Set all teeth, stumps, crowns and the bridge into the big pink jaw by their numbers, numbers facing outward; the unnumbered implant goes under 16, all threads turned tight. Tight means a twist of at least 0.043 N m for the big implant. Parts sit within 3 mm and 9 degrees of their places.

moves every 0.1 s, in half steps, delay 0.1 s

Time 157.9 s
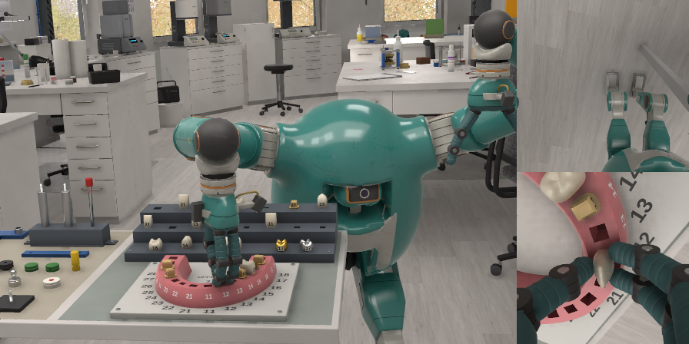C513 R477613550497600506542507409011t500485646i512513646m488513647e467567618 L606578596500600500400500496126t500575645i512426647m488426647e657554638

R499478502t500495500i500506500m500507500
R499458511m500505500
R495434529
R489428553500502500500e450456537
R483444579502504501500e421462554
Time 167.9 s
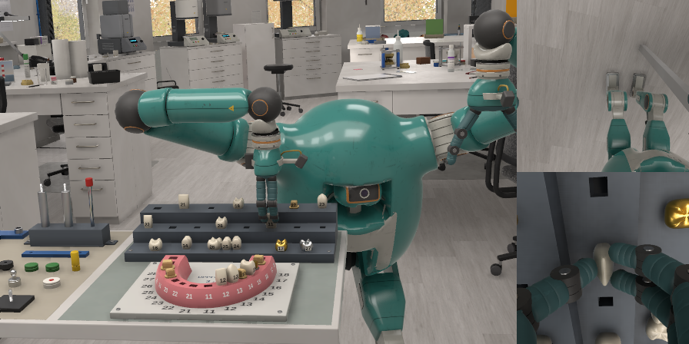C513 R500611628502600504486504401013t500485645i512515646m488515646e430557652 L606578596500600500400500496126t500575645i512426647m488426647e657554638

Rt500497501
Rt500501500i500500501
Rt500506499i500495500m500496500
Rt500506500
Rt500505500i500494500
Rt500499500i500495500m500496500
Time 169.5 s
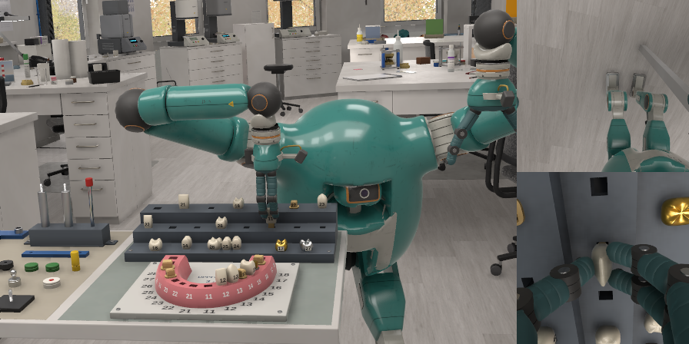C513 R500605627502600503486504401008t500486645i512511647m488511646e431555653 L606578596500600500400500496126t500575645i512426647m488426647e657554638

R488428465
R473428428i500496498
R464440399499496502500t500505498i500495498m500496499
R458460383499490502500t500506498
R457478377499486502500e531500460
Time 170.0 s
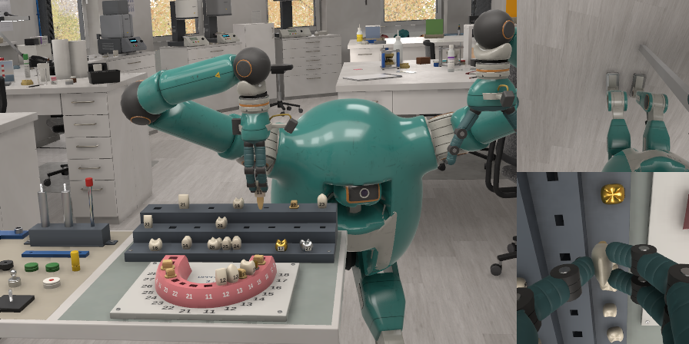C513 R493588607502600504489504401007t500486646i512510647m488511647e436552648 L606578596500600500400500496126t500575645i512426647m488426647e657554638

R456490375499486502500e538498456
R454498374499486502500m500496498e545500451
R454504374497484501500e552506446
R457510380496484503500e560508443
R463516392498486504500e565512446
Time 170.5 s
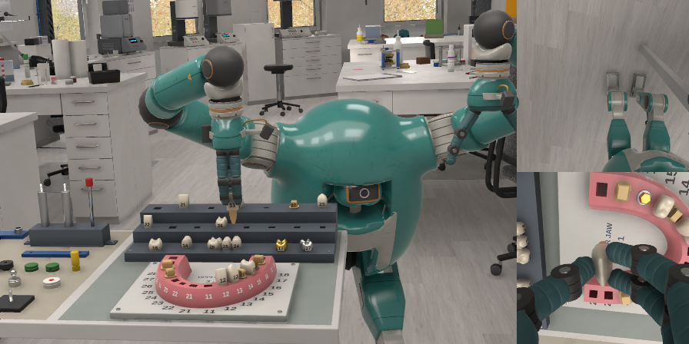C513 R481587573501600504503504400007t500486646i512510647m488510646e450553634 L606578596500600500400500496126t500575645i512426647m488426647e657554638

R466520402499490502500e572516447
R471530420497494501500e563518455
R477538435
R479542440
R487542455
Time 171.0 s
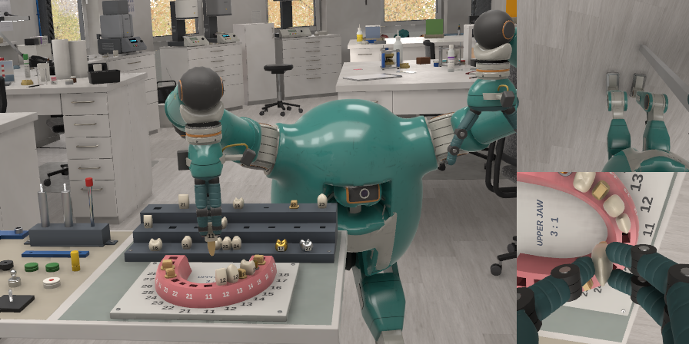C513 R473596552501600504508504400007t500486646i512510647m488510646e469559621 L606578596500600500400500496126t500575645i512426647m488426647e657554638

R492542476
R496528491
R497512496
R500502500499500502500
hold
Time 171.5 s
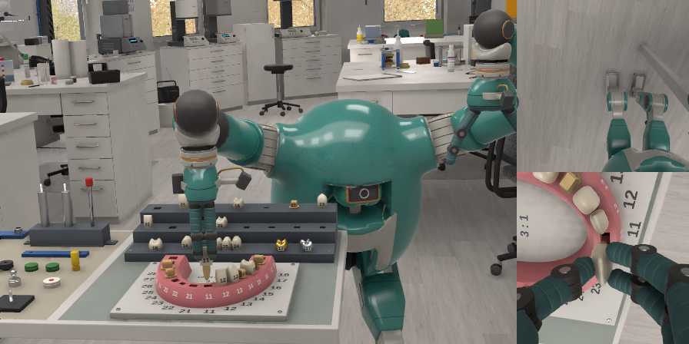C513 R472602549500600503508503400007t500486646i512510647m488510646e470562619 L606578596500600500400500496126t500575645i512426647m488426647e657554638

hold
R498512499498502499500
R497524496497504496500
R498534499499504497500
R500538500
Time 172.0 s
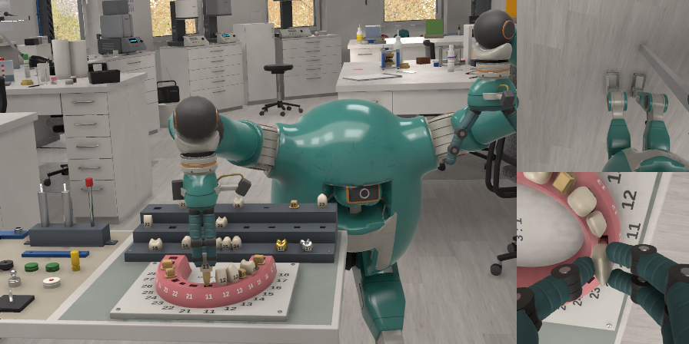C513 R472606548501600502506502400007t500486646i512510647m488510646e466564619 L606578596500600500400500496126t500575645i512426647m488426647e657554638

R500532500
R500520500
R500510500
hold
hold
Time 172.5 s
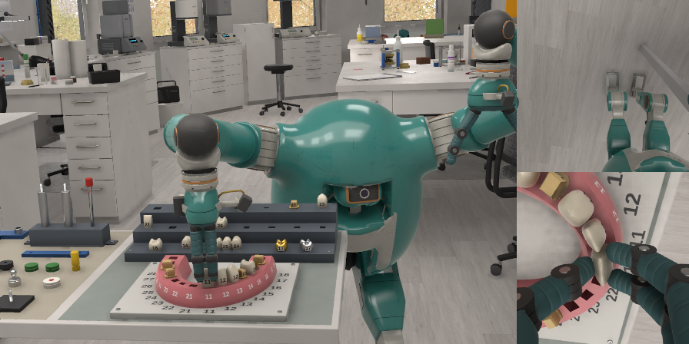C513 R472611548501600502506502400007t500486646i512510647m488510646e464566620 L606578596500600500400500496126t500575645i512426647m488426647e657554638

Rt500504498m500498499
R500498500t500501500i500499500m500499500
Rt500499500i500501500m500501500
R500494500t500498500i500502500m500502500
R501482503t500497500i500504500m500503500
R501470512t500496500i500505500m500505500
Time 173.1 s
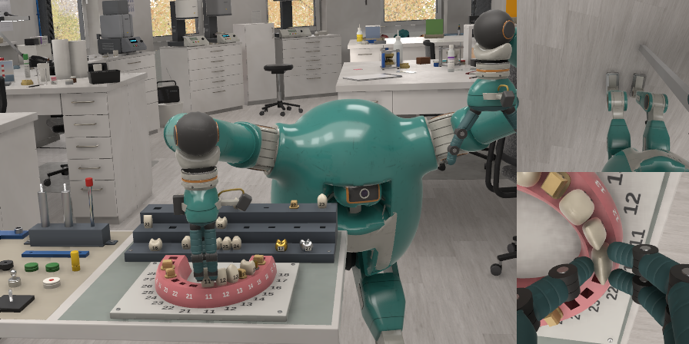C513 R472609548501600502506502400011t500484646i512512647m488512646e464566620 L606578596500600500400500496126t500575645i512426647m488426647e657554638

R500464536t500492500i500510500m500510500e458472530
R500462563e428468549
R500468580501490498500e418474560
R502480595501462498500
R502490606500436500500
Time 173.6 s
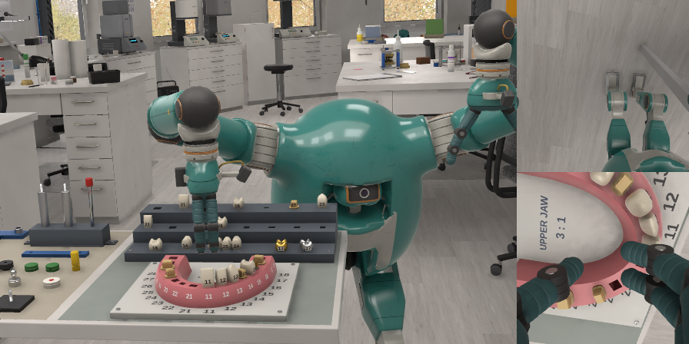C513 R472601566501600502518501402029t500476646i512522647m488522646e447559633 L606578596500600500400500496126t500575645i512426647m488426647e657553638

R503498618500420500500
R503504627501412498500
R503508627501412498500
R503510627499412497500
R502512624502410496500
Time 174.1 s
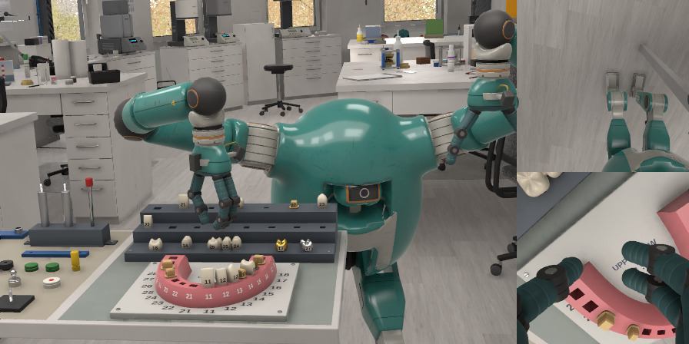C513 R473602600500600499583499444029t500476646i512522647m488522646e427562656 L606578596500600500400500496126t500575645i512426647m488426647e657554638

R502514620501416498500
R504518616501442498500
R503520605503472499500
R502520577
R502516546
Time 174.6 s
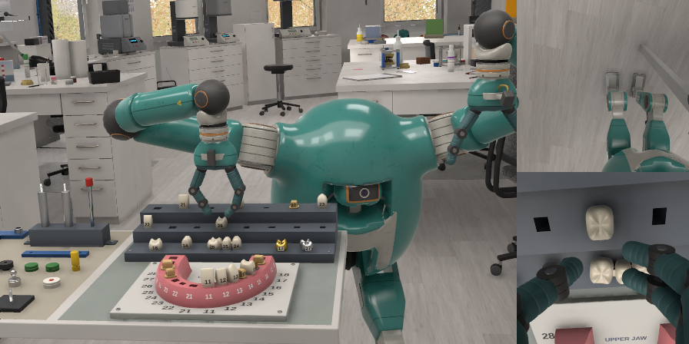C513 R473607629500600499599500485029t500476646i512522647m488522646e418565677 L606578596500600500400500496126t500575645i512426647m488426647e657554638

R502510519
R501504503501498498500
R501500498
hold
R500502500
R502512501
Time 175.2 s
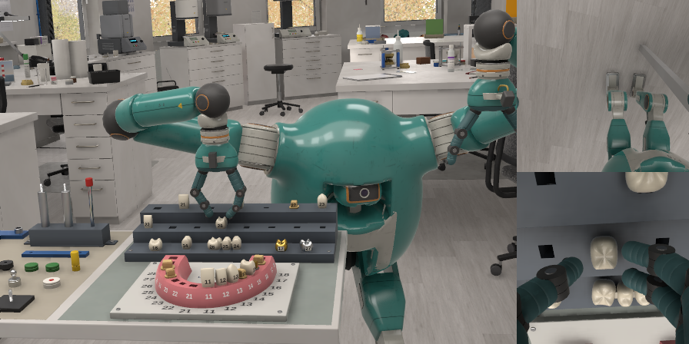C513 R474608631501600499599499486029t500476646i512522647m488522646e418565679 L606578596500600500400500496126t500575645i512426647m488426647e657553638

R502520501501500503500
R502524501
R501522498
R500512500
hold
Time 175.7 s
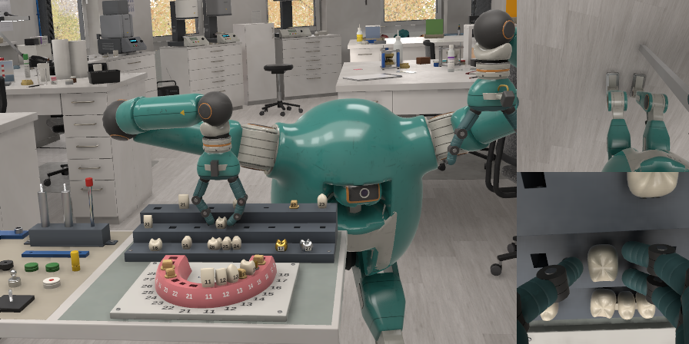C513 R474613632500600500599500486029t500476646i512522647m488522646e418565679 L606578596500600500400500496126t500575645i512426647m488426647e657553638

hold
Rt500502500i500498500
Rt500506500i500494500m500496501
hold
Rt500506500i500494500m500495500
Rt500501500i500499500m500494500
